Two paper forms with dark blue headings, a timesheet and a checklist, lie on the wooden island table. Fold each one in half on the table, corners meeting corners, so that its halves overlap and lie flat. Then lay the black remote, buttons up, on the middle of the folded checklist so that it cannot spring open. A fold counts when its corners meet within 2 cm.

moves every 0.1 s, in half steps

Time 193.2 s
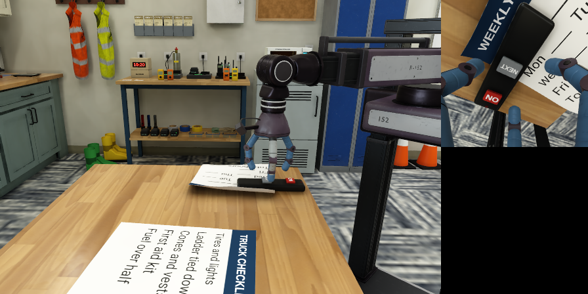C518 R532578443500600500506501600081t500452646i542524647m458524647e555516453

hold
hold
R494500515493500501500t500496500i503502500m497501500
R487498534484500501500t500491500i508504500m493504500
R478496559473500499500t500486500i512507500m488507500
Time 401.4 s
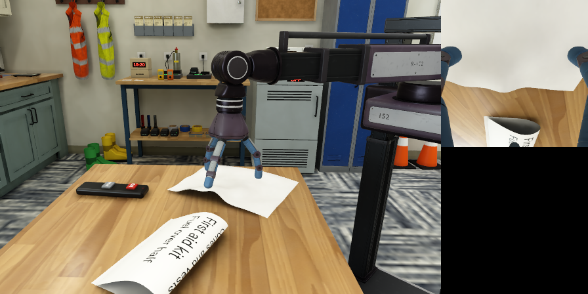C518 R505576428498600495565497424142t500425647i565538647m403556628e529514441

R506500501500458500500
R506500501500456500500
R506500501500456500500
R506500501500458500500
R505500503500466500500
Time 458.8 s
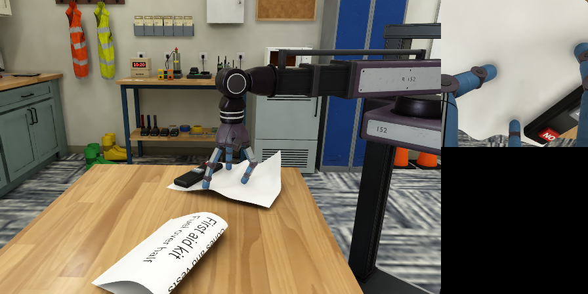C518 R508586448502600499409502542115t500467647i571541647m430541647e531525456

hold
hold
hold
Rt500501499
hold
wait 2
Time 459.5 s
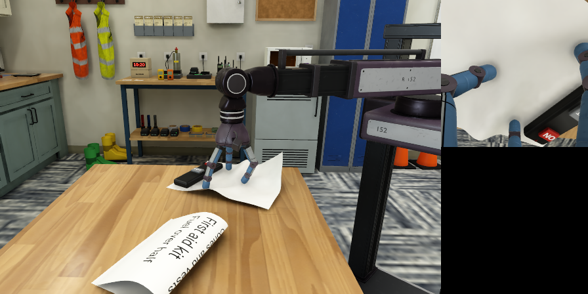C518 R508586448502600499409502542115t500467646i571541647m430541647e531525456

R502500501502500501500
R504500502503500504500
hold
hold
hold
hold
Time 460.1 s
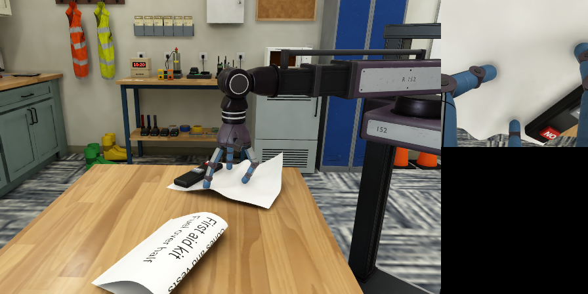C518 R509586448501600500409501542114t500467646i571541647m430541647e532525456

hold
R500506500e498506499
R500510500e498510499
R500510500e499510497
hold
Ri499500500
hold
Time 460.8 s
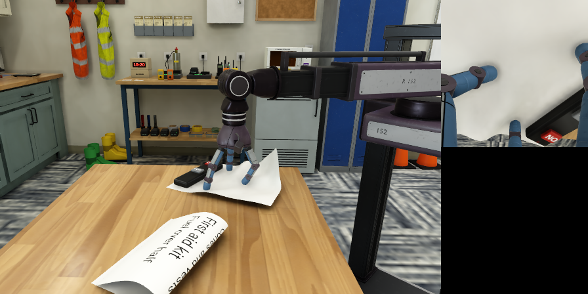C518 R509587448501600500409501542114t500468645i572542647m431541647e532526456

hold
hold
hold
Rt500510501
hold
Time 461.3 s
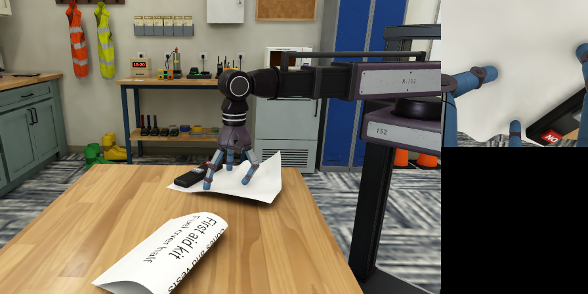C518 R509587448501600500409501542113t500471646i572543646m431542647e532526455

R497502501500500500500
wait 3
Rt500503500
hold
hold
Rt500506501i499497500
hold
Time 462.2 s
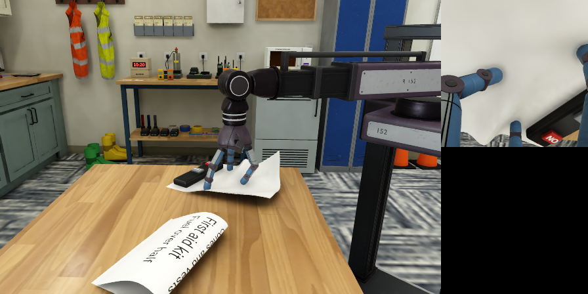C518 R510587448502600500409502541110t500476646i572542646m431542646e532526456

Ri498497500
Ri496497500
Ri495497501
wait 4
R492498503
R492486503e504482500
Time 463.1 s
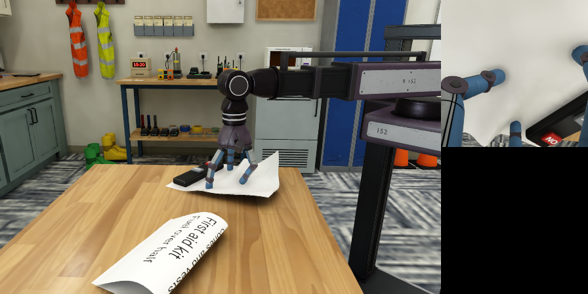C518 R510587448502600499409502541105t500479646i568539646m430542646e532526456

R492466503e504466500
R497448501e505450498
R503442499e504444497
R501452498e503452499
R500470500e503470499
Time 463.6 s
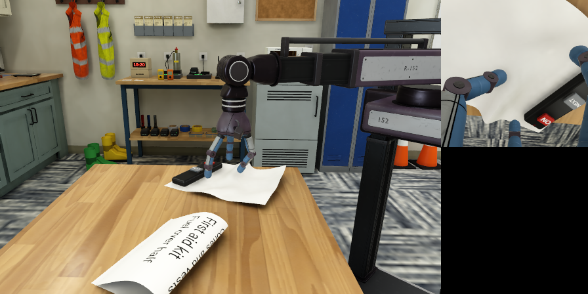C518 R509578448501600500409501542102t500481647i566539647m430541647e532516456

hold
hold
hold
R465500515500508500500t500479501i477487500m525485500
R431500532500516500500t500473500
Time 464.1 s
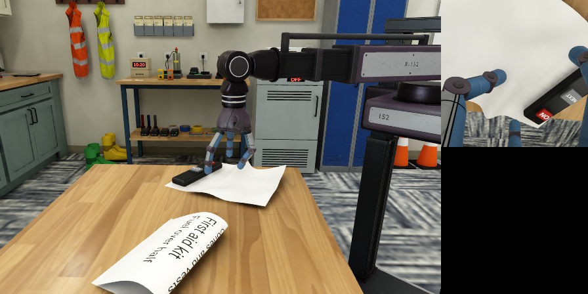C518 R508576449501600500409501542097t500477648i562536647m435538648e531515456

R402500543500520500500t500474499m521488499
R399500546500522500500t500485498
R400500544501522503500t500493499
R407500544501520503500
R434500531501514503500
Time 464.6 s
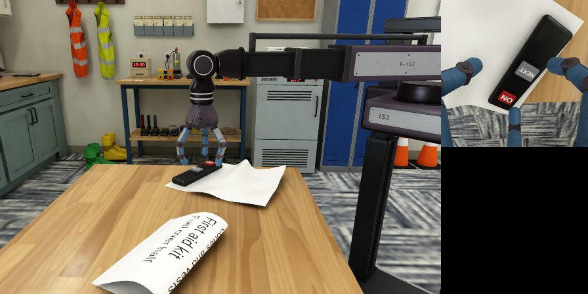C518 R486576459500600500418500557086t500450646i544526647m456526647e511515464

hold
hold
hold
R500500500
hold
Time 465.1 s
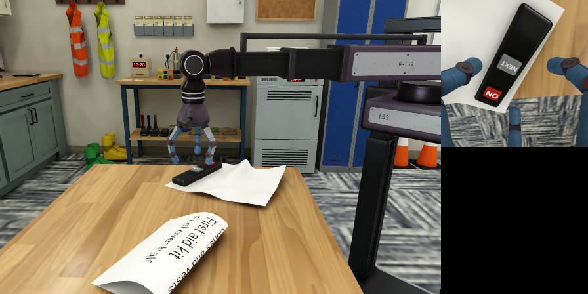C518 R482576461500600500419500559086t500449646i544526647m456526647e507515465

R500510500e498510499
R500526500e498526499
R500544500e498542499
R500552500e498552499
R500548500e498548499
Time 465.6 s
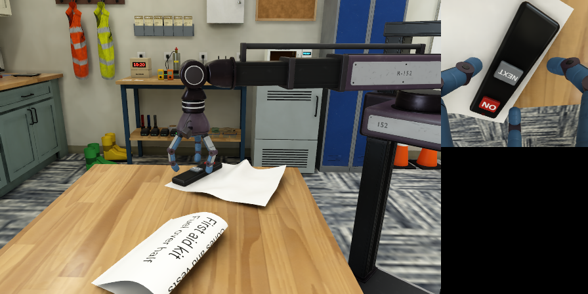C518 R482584461500600500419499559086t500449646i544526647m456526647e507521465

R500532500e498532499
hold
hold
hold
Rt500503500i497498500m503498500
Rt500505500i496497500m504497500
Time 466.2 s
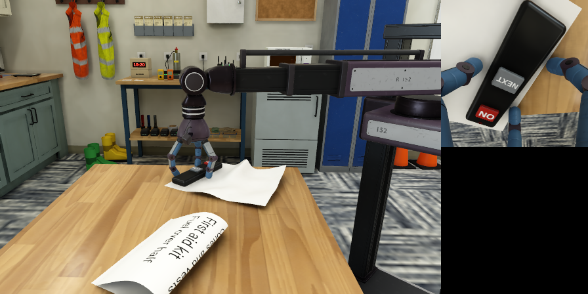C518 R482587461500600500419499559083t500451646i543525647m457525647e507525465

Rt500505500i496497500
Rt500505500i496497500m504497500
Rt500505500i496498500m504498500
Rt500505500i496498500m504498500
Rt500505500i496498500m505498500
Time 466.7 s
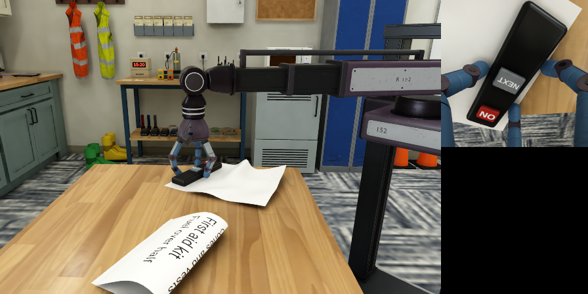C518 R482587461500600500419499559069t500458646i537521647m463522647e507525465

Rt500505500i496498500m505497500
Rt500499500i496497500m505497500
Rt500499500i500499500m505497500
Ri501500500m505496500
Rm505496500
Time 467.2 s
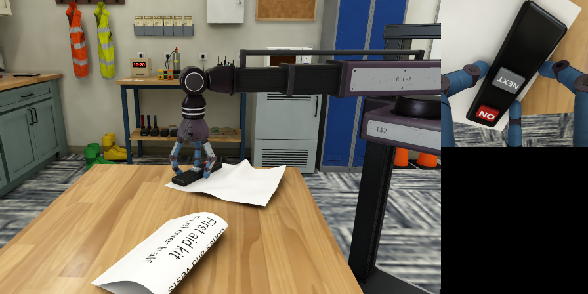C518 R482587461500600500419499559065t500458647i535520647m468519647e507525465

Rm505496499
Rm506496499
hold
Rt500501500
Rm505496500
Rt500501500
Rm505495500
Rm506495499
Rt500501500m506495499
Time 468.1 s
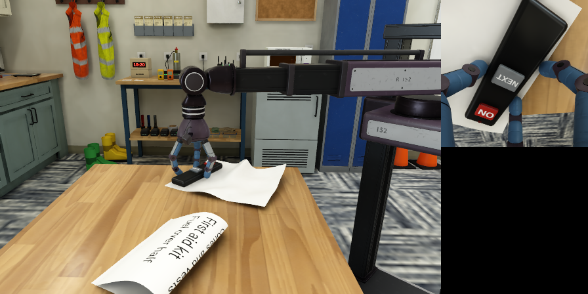C518 R482587461500600500419499559061t500456647i536520647m474517648e507525465

Rm507494499
hold
Rt500501500m507494499
Rm507494499
Rt500501499m507494498
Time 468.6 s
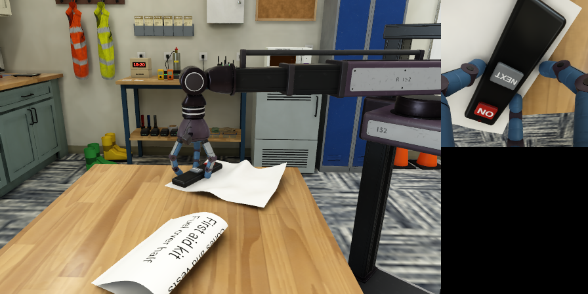C518 R482587461500600500419499559060t500454647i536520647m479515649e507525465

Rm508493498
Rt500501499
Rt500501500m507494498
Rt500501500m507494498
Rt500501500m507494498
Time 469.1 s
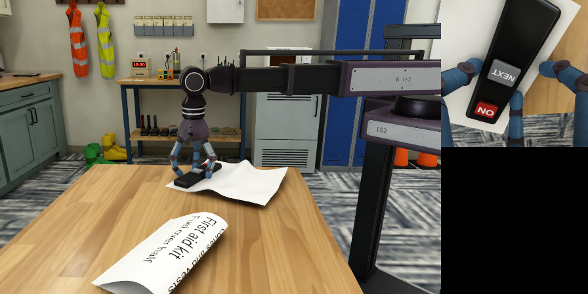C518 R482587461500600500419499559058t500450647i536520647m484512648e507525465

Rt500501500m506494499
Rt500501500m506493499
Rt500501500m506493499
Rt500501500m507493498
Rt500501500m508493498
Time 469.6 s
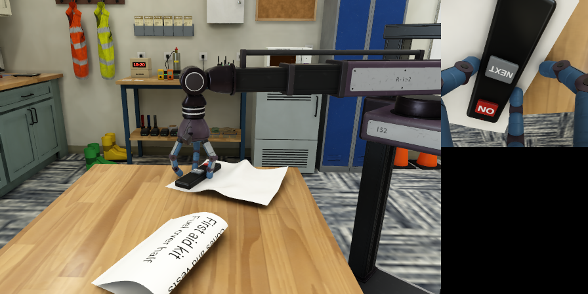C518 R482586461500600500419499559057t500447647i536520647m488510649e507525465

Rt500501500m508493498
Rt500500499m507493498
Rm507493498
Rt500501500m507493498
Rm507493498
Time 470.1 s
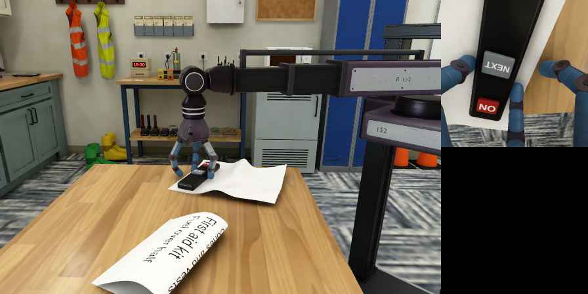C518 R482586461500600500419499559055t500443646i536520647m495506649e507525465

Rt500508501i494496499m507493495
Rt500516500i485491496m514489489
Rt500523498i478487492m520485482
Rt500523497i481490493
Rt500523497i488493495m514482486
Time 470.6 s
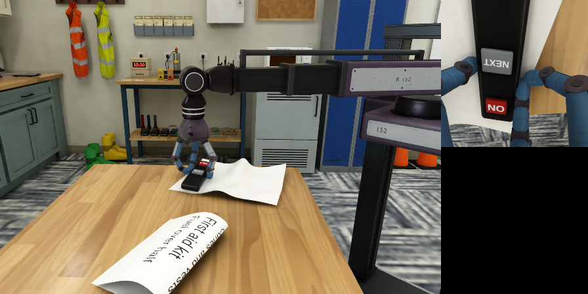C518 R482587461500600500419500559041t500447646i519510642m508508642e507525465

Ri492496497
Rt500522497
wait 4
R500498500
R500488500e498488499
R500472500e498472499
R500456500e498458499
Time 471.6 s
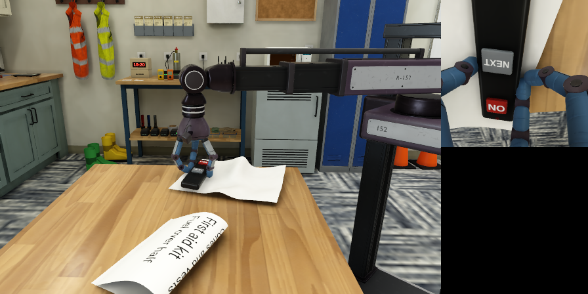C518 R482585461500600500419499559041t500448647i519510642m508508642e507523465

R500452500e498452499
R500460500e497460501
hold
hold
hold
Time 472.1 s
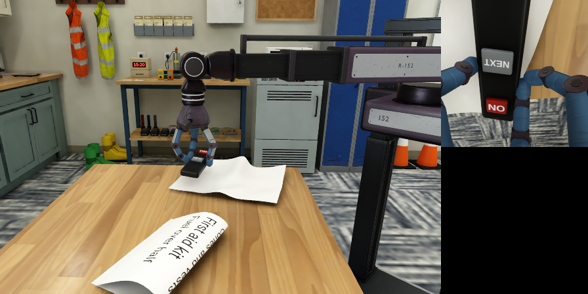C518 R482578461499600500419499559041t500448647i519510642m508508642e507516465

R487500491
R470500480
R447500463
R429500454
R422500447
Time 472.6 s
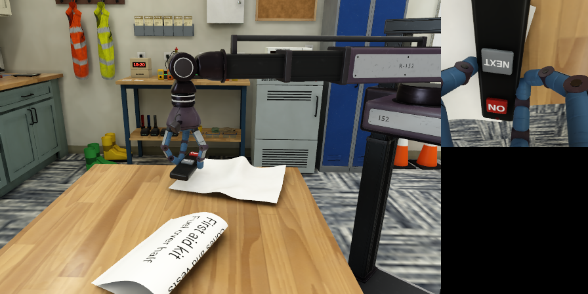C518 R474578456500600500419499559041t500448647i519510642m508508642e499516461

R418500445498500499500
R418500445
R418500445
R418500445
R420500446
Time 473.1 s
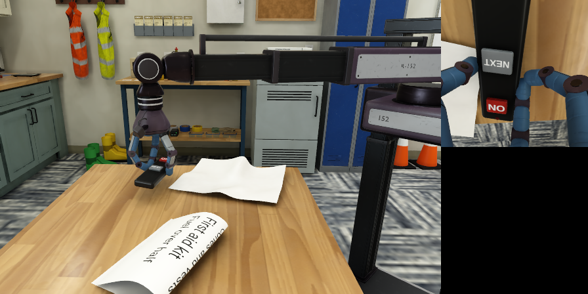C518 R456578444500600500419500559041t500448647i519510642m508508642e480516450

R420500446
R418500445
R418500445
R422500447
R433500456
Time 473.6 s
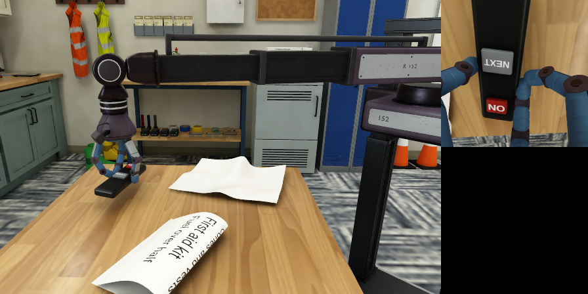C518 R438578433500600500419500559041t500448647i519510642m508508642e462516439

R448498466
R469498481
hold
R498500499
hold
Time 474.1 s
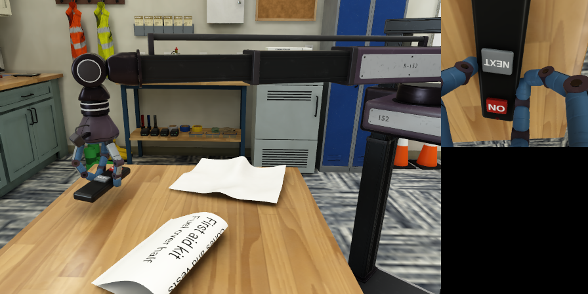C518 R431578428500600500419500559041t500448647i519510642m508508642e455516435

hold
R500502500
R500512500e498512499
R500528500e498528499
R500542500e498542499
R500550500e498550499
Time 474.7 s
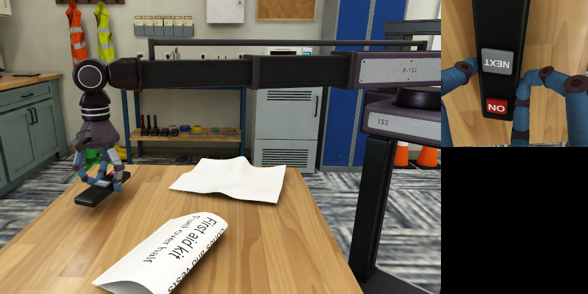C518 R431581428500600500419500559041t500448647i519510642m508508642e455520435

R500544500e498546499
R500528500e498530499
hold
hold
hold
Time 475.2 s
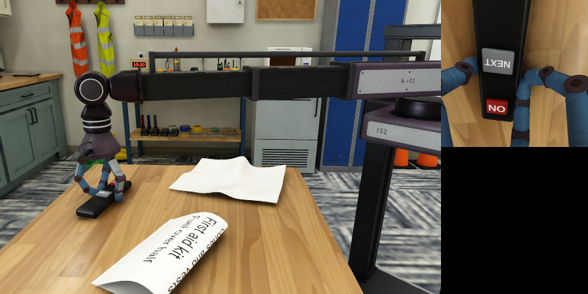C518 R431587428500600499419501559041t500448646i519510642m508508642e454526435

Rt500520498i493497498m511486490
Rt500511499i505504502m492497500
Rt500499500i522514504m462515506
R500502500t500494500i529518503m446519504
Rt500491500i525515502m449522501
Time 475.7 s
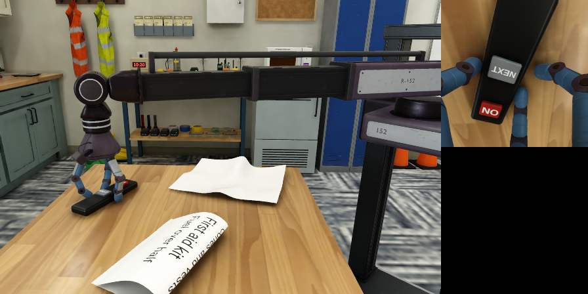C518 R431587428500600499419501559060t500448646i535520646m486516646e454526435

Rt500494500i517510500m454520497
Ri511506499m461516494
Ri508504500m469510494
R498500499i507504500m495499500
R498500499501500498500m510494504
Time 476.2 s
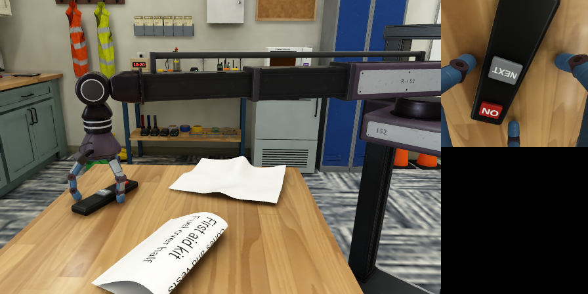C518 R431587428499600500419500559114t500442646i553530646m434536642e455526435

Rt500501500m511496505
R500500500t500505500i494497501m511495504
Rt500510500i486492501m514493502
Rt500517499i476487499m523487500
Rt500521497i468482495m531482497
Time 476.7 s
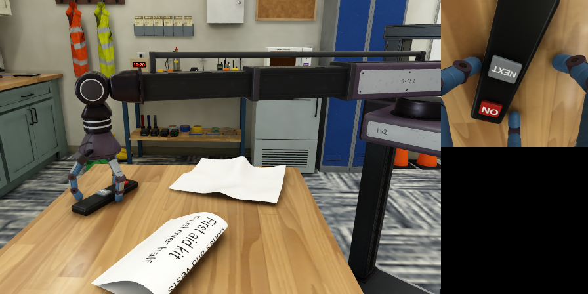C518 R431587429500600500419500559090t500451646i546526647m451528647e455526435

Rt500490500i504503500m499501500
Rt500483501i516509501m490506500
R499500497t500479500i522512501m483509500
Rt500492500i518509500m485508500
R497494501t500499500i515507499m490505499e498492504
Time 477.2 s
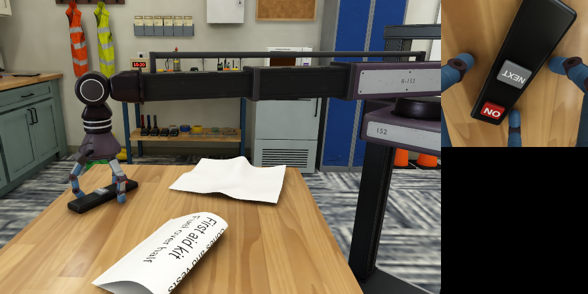C518 R431587428500600500419500559101t500439646i548528646m449529646e455526435

R498478499t500503501i511506500e497476501
R498458499t500503500i502501500m499500500e497460501
R500444500i495498501m504498501e497448501
R500446500i493497501m506497501e499446502
R500458500e500456500
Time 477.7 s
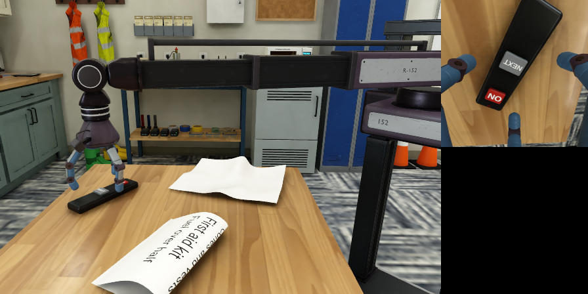C518 R431579428500600500419500559105t500442646i553531647m447531647e455518435

R500476500i497498500e500476500
hold
hold
R500500500
hold
hold
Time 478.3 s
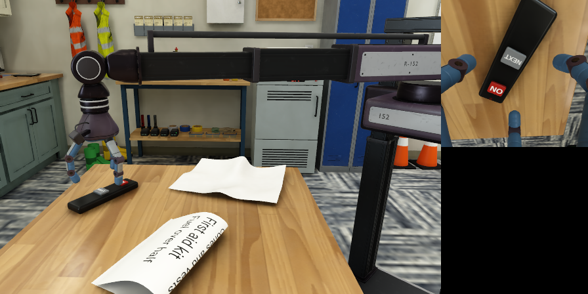C518 R431576428500600500419500559100t500442646i550529647m449529647e455515435

R523500503
R548500507
R583500514500498500500
R608500519
R622500522500496500500
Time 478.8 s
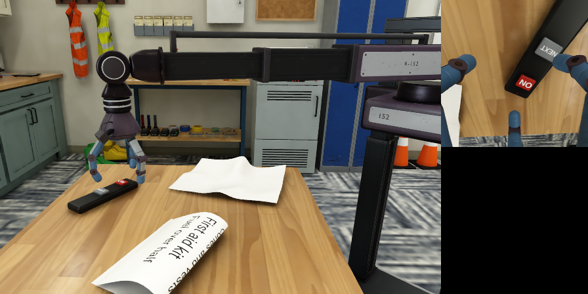C518 R446576431500600500419500558100t500442646i550529647m449529647e467515437

R628500523500496500500
R628500523
R628500523500498500500
R627500522500498500500
R627500522500496500500
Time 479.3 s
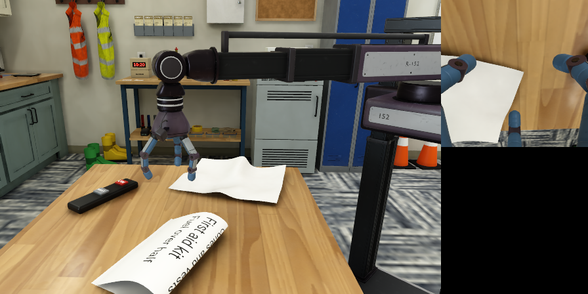C518 R474576435500600500417500556100t500442646i550529647m449529647e495515442

R627500522
R624500522501496498500
R605500519
R580500515
R545500508
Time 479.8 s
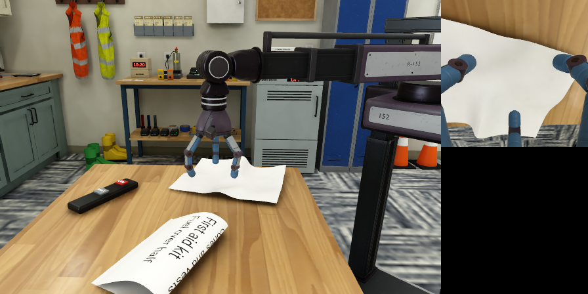C518 R498576439500600500416500554100t500442646i550529647m449529647e520515446

hold
R504500500
hold
hold
Rt500498500i485492500m496502501
Ri488493501
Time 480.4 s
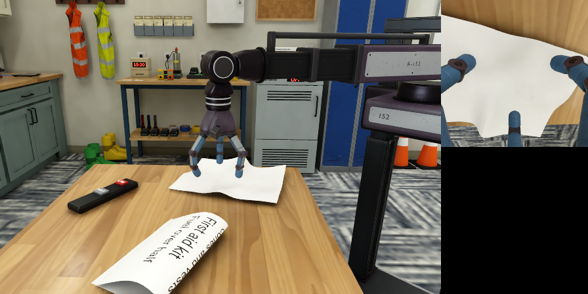C518 R499576439500600500416500555098t500441646i544525647m447530647e523515447

Ri489494501m496502501
Ri490494501m496503501
Ri490494501m495503501
Ri490494500m495503500
Ri489494499m495503500
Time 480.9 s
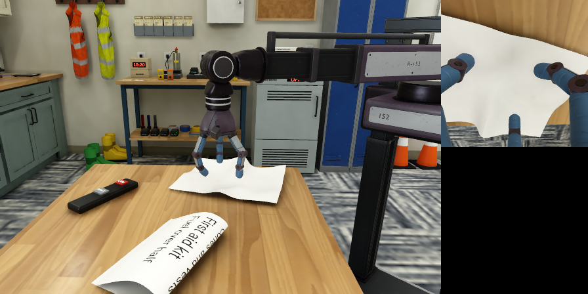C518 R499576439500600500416500555093t500440646i529517648m440535648e523515447

Ri489494498m494503499
Ri491495499
Rm495503499
Ri497498500m496503499
Rm496502500
Rm496502499
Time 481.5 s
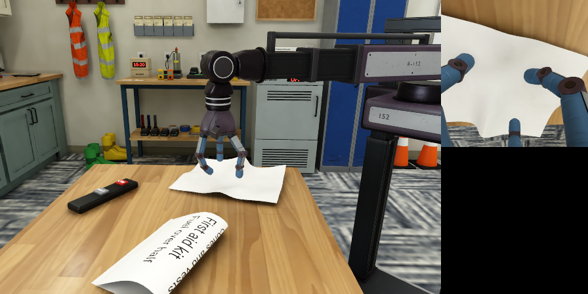C518 R499576439500600500416500555092t500440646i518511647m431540647e523515447

hold
R499500502499498502500
R501500503
hold
R501500503
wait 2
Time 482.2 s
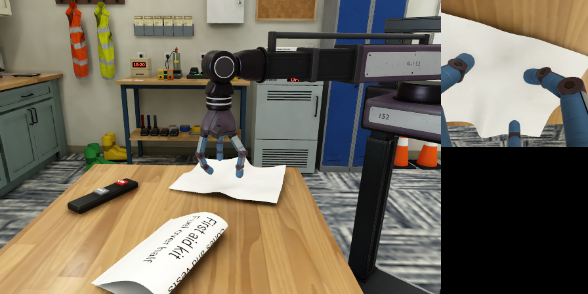C518 R499576439499600500416500554092t500440646i518511647m430541646e523515448

hold
R500502500
R500510500e497510501
R500526500e497526501
R500542500e497540501
R500550500e497550501
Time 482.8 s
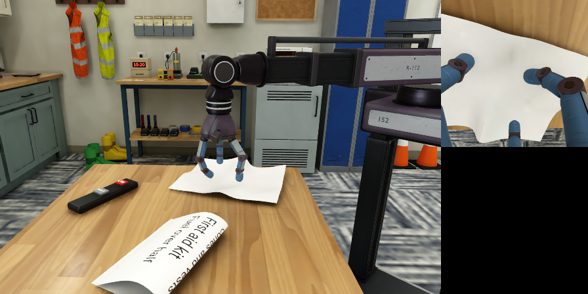C518 R499580439500600500416500554092t500440646i518511647m430541646e523518448

R500546500e497546501
R500530500e497530501
hold
hold
hold
hold
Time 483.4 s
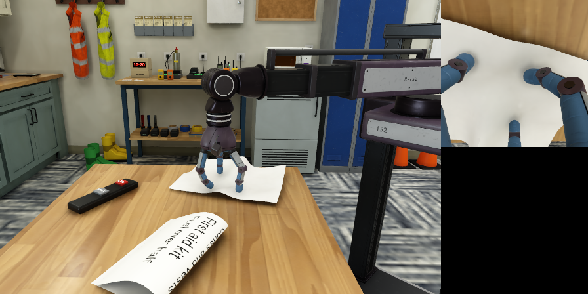C518 R499586440500600500416500554092t500440646i518511647m430541646e523524448

R500504500
R500508500
hold
hold
hold
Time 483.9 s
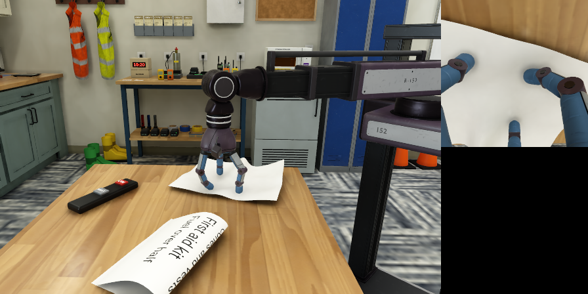C518 R499587440500600500416500554093t500440646i518511647m429541646e523525448

hold
hold
R500502500
hold
hold
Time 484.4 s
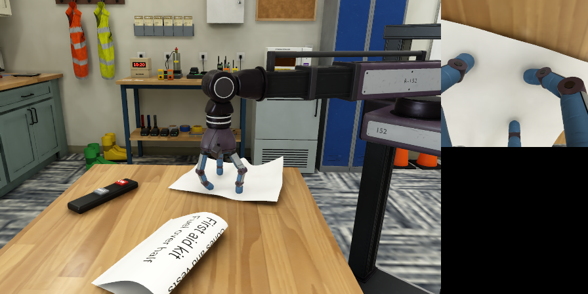C518 R499587439500600500416500554093t500440646i518511647m429541646e523526448

hold
Rt500507500
Rt500513500
hold
R498502499500500500500
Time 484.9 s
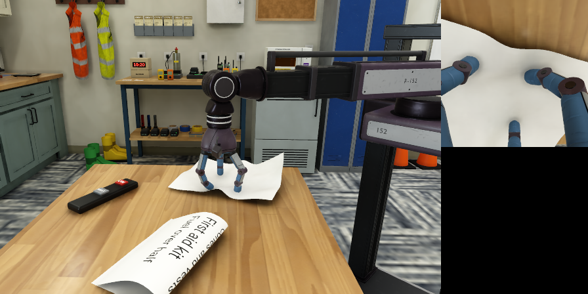C518 R499587439500600499416500554089t500447646i518512647m429541646e523526448

hold
hold
hold
hold
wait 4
R499496502
